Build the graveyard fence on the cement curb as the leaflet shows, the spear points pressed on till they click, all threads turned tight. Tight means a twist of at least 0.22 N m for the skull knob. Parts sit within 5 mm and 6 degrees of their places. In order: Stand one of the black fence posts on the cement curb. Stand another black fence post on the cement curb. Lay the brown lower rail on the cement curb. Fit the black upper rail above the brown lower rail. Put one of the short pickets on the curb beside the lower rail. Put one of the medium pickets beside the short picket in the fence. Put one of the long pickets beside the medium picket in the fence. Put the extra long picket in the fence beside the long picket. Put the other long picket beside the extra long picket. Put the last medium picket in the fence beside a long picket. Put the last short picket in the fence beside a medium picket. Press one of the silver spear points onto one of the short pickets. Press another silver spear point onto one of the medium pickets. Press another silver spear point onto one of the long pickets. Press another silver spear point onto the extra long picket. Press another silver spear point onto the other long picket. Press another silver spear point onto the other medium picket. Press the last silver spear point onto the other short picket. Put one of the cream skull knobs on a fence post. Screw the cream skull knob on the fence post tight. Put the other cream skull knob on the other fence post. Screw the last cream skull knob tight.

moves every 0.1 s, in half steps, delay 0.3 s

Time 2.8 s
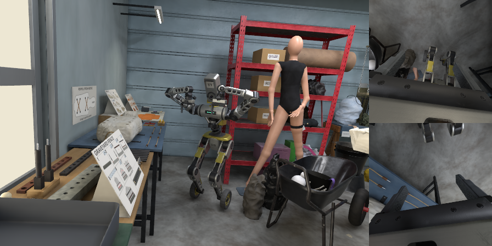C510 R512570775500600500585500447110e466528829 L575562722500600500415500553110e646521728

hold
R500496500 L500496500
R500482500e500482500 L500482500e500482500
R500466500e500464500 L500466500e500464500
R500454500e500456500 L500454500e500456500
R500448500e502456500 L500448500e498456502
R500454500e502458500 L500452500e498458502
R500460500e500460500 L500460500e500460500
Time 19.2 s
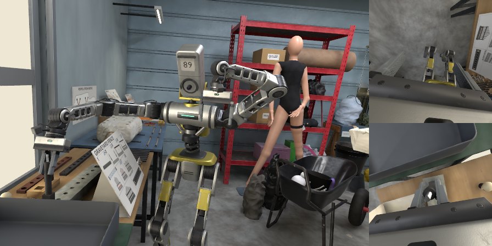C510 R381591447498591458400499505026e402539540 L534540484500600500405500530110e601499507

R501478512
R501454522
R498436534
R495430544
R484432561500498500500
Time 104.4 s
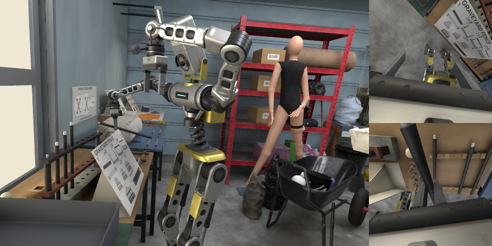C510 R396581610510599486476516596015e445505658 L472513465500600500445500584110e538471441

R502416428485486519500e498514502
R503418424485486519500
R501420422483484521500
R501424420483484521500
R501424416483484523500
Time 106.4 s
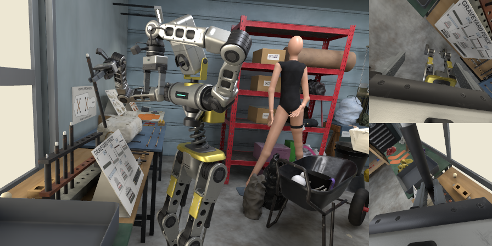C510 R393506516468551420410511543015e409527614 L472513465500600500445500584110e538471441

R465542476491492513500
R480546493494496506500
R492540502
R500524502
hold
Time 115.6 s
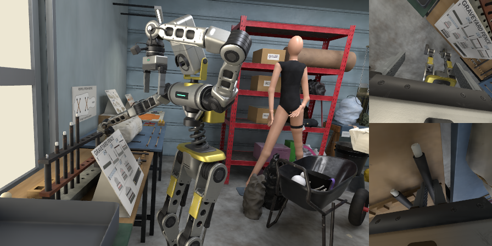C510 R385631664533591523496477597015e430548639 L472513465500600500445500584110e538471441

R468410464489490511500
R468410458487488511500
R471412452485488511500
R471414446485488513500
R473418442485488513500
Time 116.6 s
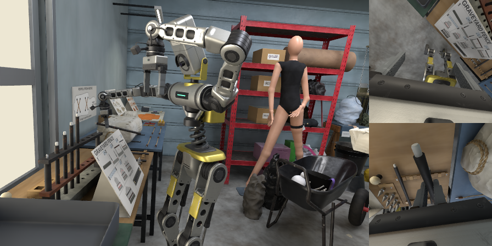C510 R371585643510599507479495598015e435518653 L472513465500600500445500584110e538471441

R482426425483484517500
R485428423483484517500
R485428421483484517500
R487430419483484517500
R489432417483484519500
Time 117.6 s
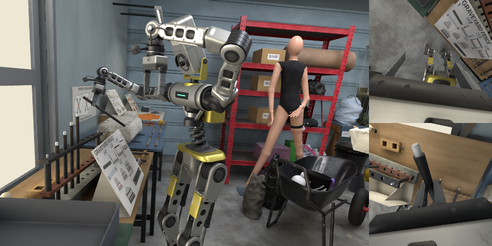C510 R363544600480595474449513585015e429525647 L472513465500600500445500584110e538471441

R502438408479480521500
R504440406479480521500
R506442406479480521500
R508446404479480523500
R510450404479480523500
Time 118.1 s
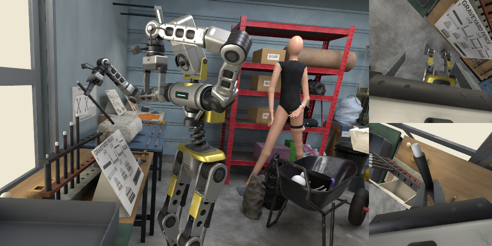C510 R363526575471583453432516571015e420529636 L472513465500600500445500584110e538471441

R512452405479480521500
R516456403479480521500
R520462399479480521500
R526470399479480521500
R534480400479480521500
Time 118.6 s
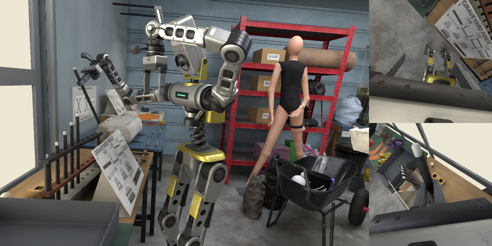C510 R365512549467565432417513554015e413531622 L472513465500600500445500584110e538471441

R541496410481482519500e498538460
R552510427483484517500e508548474
R553524451485488513500
R543534479489492509500
R528538496496494506500
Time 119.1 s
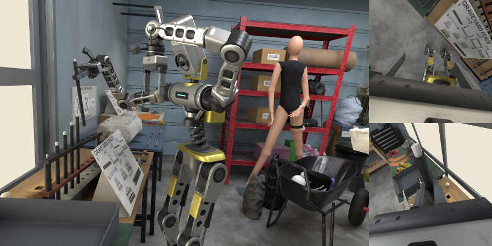C510 R374505522470544415407505535015e410537609 L472513465500600500445500584110e538471441

R512540501
R502532500
hold
hold
hold
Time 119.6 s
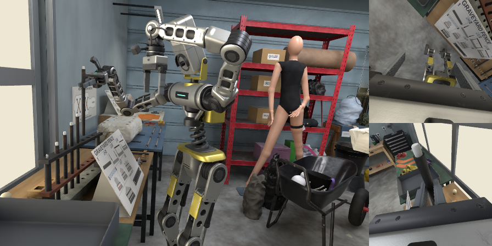C510 R384514516473535410404499528015e415547612 L472513465500600500445500584110e538471441

hold
R498504496498500498500
R498508492498498498500
R498510494
R500512498
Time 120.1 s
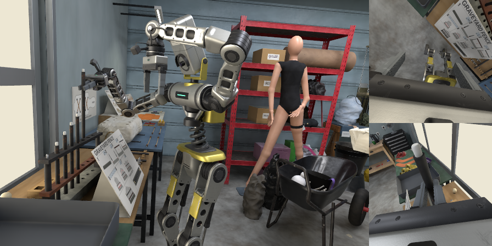C510 R383516516474535410404500528015e415548612 L472513465500600500445500584110e538471441

R500512500
R500512502
R500520502
R500528500
R500538500
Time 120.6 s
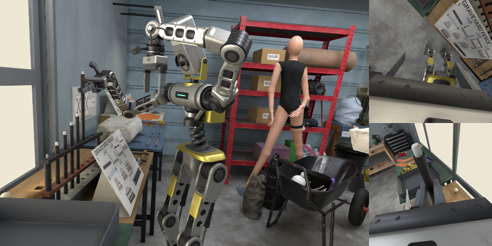C510 R383519514475534410404501527015e416550612 L472513465500600500445500584110e538471441

R500546500
R500558500
R500568500
R500574500
R500574502
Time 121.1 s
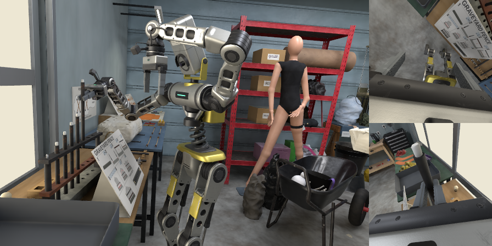C510 R383529515475534410404501527015e420554615 L472513465500600500445500584110e538471441

R500576502
R502576500
R502574500
R500572500
R500564500
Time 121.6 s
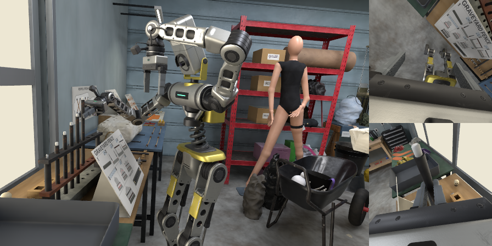C510 R383550515475534410404501527015e428562621 L472513465500600500445500584110e538471441

R500552500
R500542500
R500534500
R500528500
R500520500
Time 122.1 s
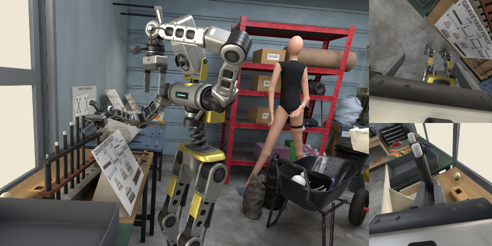C510 R383567515475534410404501527015e434568623 L472513465500600500445500584110e538471441

R502512500
hold
R500500500
hold
R500500500500500500512
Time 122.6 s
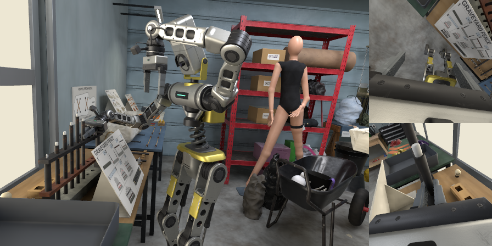C510 R383573515475534410404501527015e437569623 L472513465500600500445500584110e538471441

hold
hold
hold
R500498502
R503480514
R508462529
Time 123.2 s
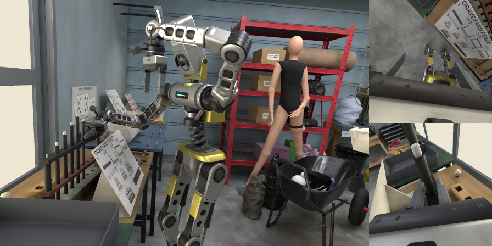C510 R383573515475534410404501527027e437569623 L472513465500600500445500584110e538471441

R510448541502502496500e500478532
R509444549506506492500
R502458562511510485500
R494478572515516479500
R489496576520518475500
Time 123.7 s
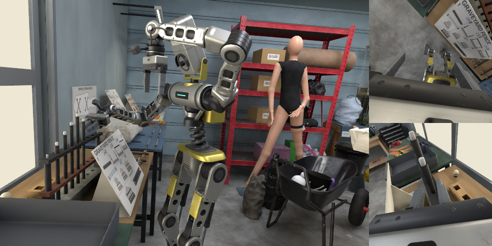C510 R385564522474536410404502529027e437566628 L472513465500600500445500584110e538471441

R485506575520518475500
R486514573520518475500
R486520571520518475500
R486522569520518475500
R486524567520518475500
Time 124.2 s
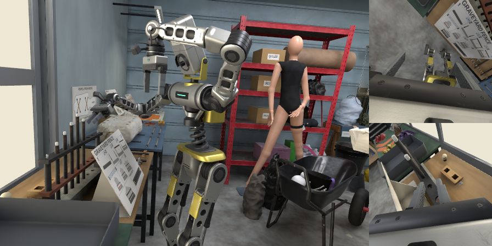C510 R383560542470555422412515544027e436554641 L472513465500600500445500584110e538471441

R486526565520518475500
R488528563520518475500
R490532564520518475500
R490532562519518477500
R490534560519518477500
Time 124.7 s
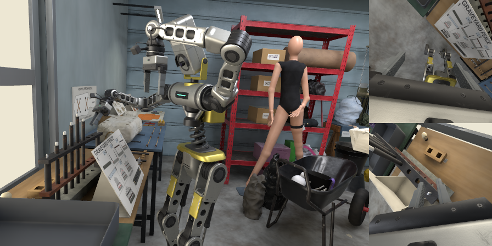C510 R379567560474575439426525562027e437544648 L472513465500600500445500584110e539471441

R492536560520518475500
R495536558520518475500
R495536558520518475500
R495540556520518475500
R497542554520518475500
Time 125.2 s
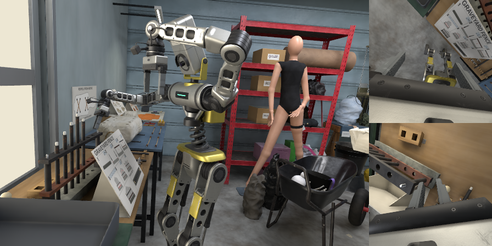C510 R376576577484589458444527579027e436537650 L472513465500600500445500584110e539471441

R501546554522518475500
R501548554522518475500
R503552550520518475500
R505554548519518477500
R509560545519518477500
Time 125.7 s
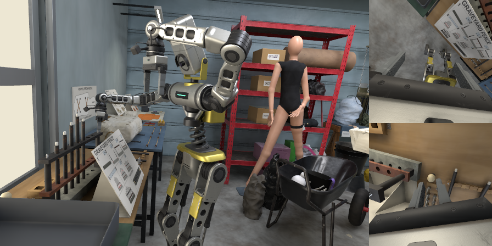C510 R375588593501597478465521591027e433537648 L472513465500600500445500584110e539471441

R511566543520518475500
R516574537520518475500
R522580531519518477500
R527584522517514483500
R529582512511510487500
